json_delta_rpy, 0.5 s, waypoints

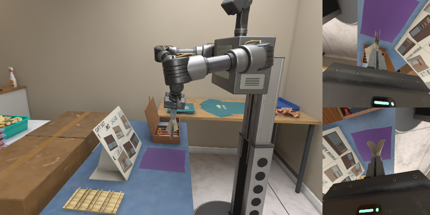R 390 -55 255, 10 20 -98, -99 14 -7, 3. L 403 38 256, 3 -31 -95, 99 -11 7, 3. Base. Camera 546 1132 622, -7 -96 -27, -100 7 1

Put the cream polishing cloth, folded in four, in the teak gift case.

{"right": {"position": {"x": -1.4, "y": -3.7, "z": 0.5}, "rotation": {"roll": 0.1, "pitch": 0.0, "yaw": -0.1}, "grip": 0.00}, "left": {"position": {"x": -0.4, "y": -3.2, "z": 0.6}, "rotation": {"roll": 0.2, "pitch": 0.0, "yaw": 0.0}, "grip": 0.05}, "base": {"forward": 15.4, "left": -1.7, "turn_left": -13.7}}
